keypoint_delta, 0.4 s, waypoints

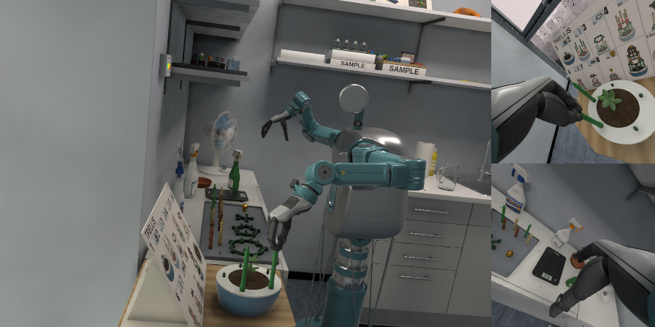R 180 259 1996, 0 100 0, -100 0 9, 96, tips 15 -12 123, 21 106 124, 4 106 125. L 133 413 996, -3 100 -2, 77 4 64, 0, tips 14 -39 125, 22 -52 126, 4 -54 124. Base. Camera 607, 2 20 98, 99 -12 0

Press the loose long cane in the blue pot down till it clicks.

R500500500 L500499499505500504497499497t500503500i500496500m500497500 B500500500
